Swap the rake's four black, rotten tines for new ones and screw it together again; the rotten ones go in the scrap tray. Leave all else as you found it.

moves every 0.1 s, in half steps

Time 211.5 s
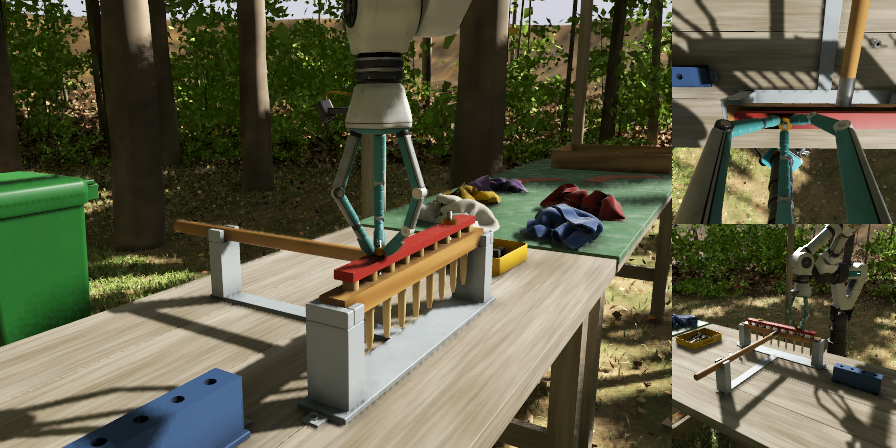C511 R514539437500600500590500544017t500487699i514509699m488508699e556412374

hold
hold
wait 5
Rt500502499i495498498m504498498
Rt500499500i500500501m500500501
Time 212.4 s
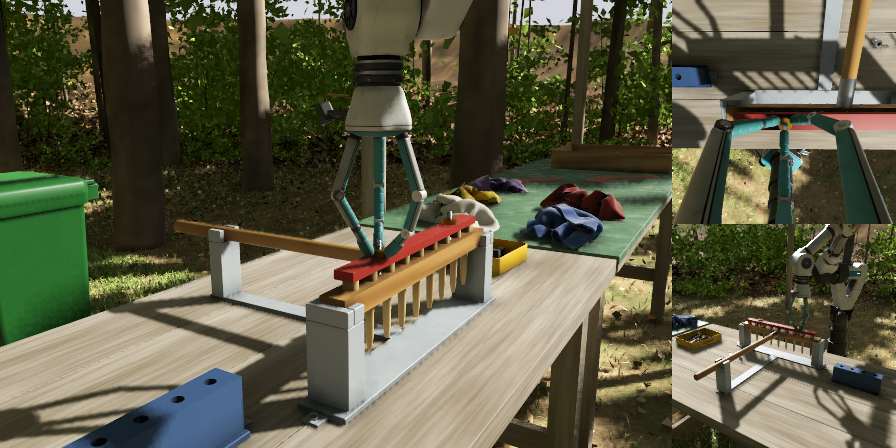C511 R514539438500600500590500544017t500487699i514509699m487508699e556412374

Ri501500500m499501500
Rt500499500i501501500m499501500
Rt500498500i502501499m498501499
Rt500497500i502502500m498501500
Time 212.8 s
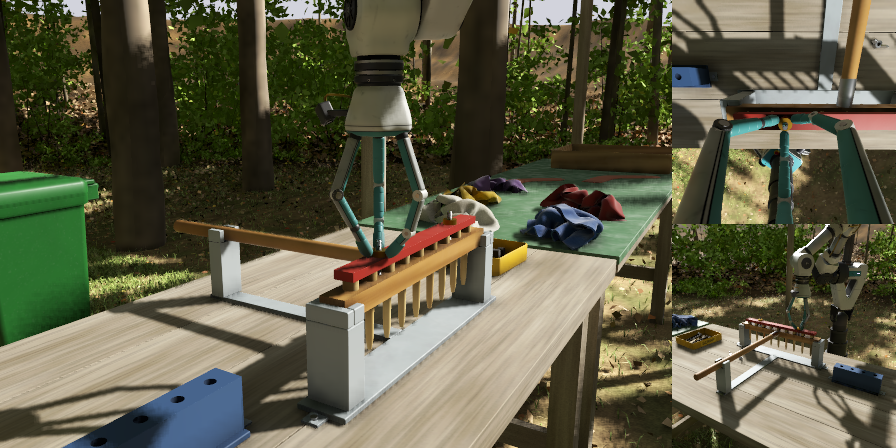C511 R514539438500600500590500544021t500485699i516510699m486509700e556412374

Rt500493500i505503500m495502500
Ri503501500
hold
R502496499
R502480499t500497500i502501500m497501500
